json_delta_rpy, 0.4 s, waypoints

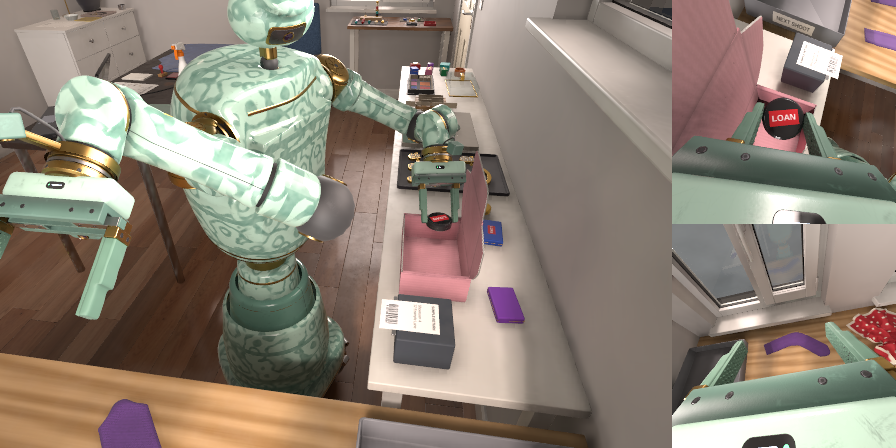R 262 -621 431, 31 -81 -50, -93 -37 2, 110. L 478 42 176, 32 -59 -74, -89 -46 -2, 55. Base. Camera 644 -722 713, -39 70 -59, 88 48 -1

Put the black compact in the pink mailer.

{"right": {"position": {"x": -0.2, "y": 0.3, "z": 0.2}}, "left": {"position": {"x": 13.7, "y": -16.5, "z": -77.7}, "rotation": {"roll": 1.7, "pitch": 1.8, "yaw": 1.7}, "grip": 0.45}, "base": {"forward": 0.1, "left": 0.0, "turn_left": 0.0}}
